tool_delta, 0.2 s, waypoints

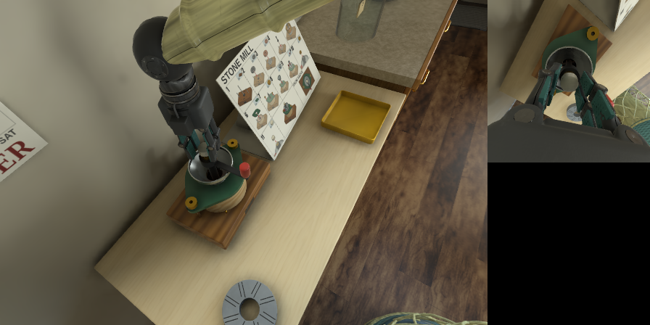R -140 441 357, 1 100 0, 98 0 -20, 37. Camera 675, -9 82 57, 99 12 0

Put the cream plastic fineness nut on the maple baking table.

R500500500500501558500
